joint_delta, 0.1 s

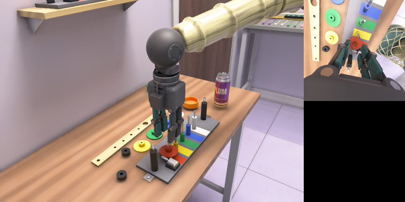R joints 125 19 71 102 -59 -78 -24, 648 93 100, 0 0 -100, -99 -15 0, 31. Torso joints 399. Camera 294 456 488, 65 -57 -50, -69 -72 -6

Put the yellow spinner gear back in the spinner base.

R497486505450508478471516
